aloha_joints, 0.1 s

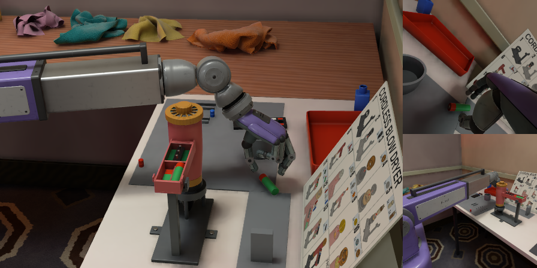R joints -24 91 205 -16 -57 16, 791 285 50, 2 -12 -99, 99 17 0, 40, tips 15 20 122, 24 75 123, 6 75 123, -9 32 78, -19 32 70. Torso joints 498. Base. Camera 1076 -865 795, -31 82 -49, 94 33 -4
[-0.412, 1.595, 0.205, -0.287, -0.993, 0.284, 0.43, 0.015, 0.020, 0.122, 0.024, 0.075, 0.123, 0.006, 0.075, 0.123, -0.009, 0.032, 0.078, -0.019, 0.032, 0.070, 0.498, 0.000, 0.000, 0.000]

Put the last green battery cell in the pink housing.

[-0.412, 1.568, 0.205, -0.293, -0.968, 0.294, 0.43, 0.015, 0.020, 0.122, 0.024, 0.074, 0.123, 0.006, 0.076, 0.123, -0.009, 0.032, 0.078, -0.018, 0.033, 0.070, 0.498, 0.000, 0.000, 0.000]
